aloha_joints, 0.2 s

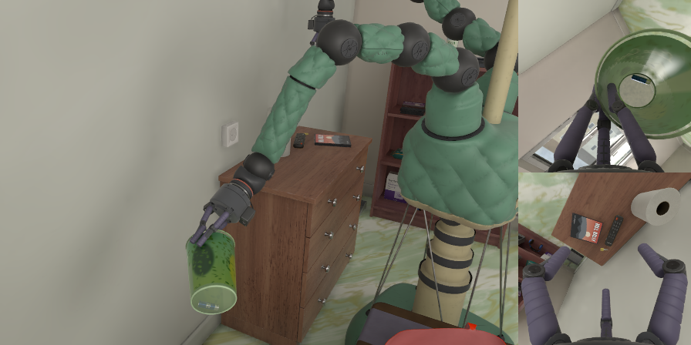R joints -14 63 -17 58 -20 81 18, 684 -71 396, 0 0 -100, 0 100 0, 102. L joints 66 50 8 81 -135 50 -118, 228 880 113, -16 88 -45, 3 -46 -89, 10. Torso joints 246. Camera -448 1352 627, 66 -64 -39, -68 -73 3
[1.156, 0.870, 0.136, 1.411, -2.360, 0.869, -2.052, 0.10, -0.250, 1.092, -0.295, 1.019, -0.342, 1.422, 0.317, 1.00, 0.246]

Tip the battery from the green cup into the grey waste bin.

[1.195, 1.057, 0.100, 1.203, -2.448, 0.946, -2.171, 0.00, -0.249, 1.093, -0.295, 1.018, -0.342, 1.423, 0.316, 1.00, 0.246]
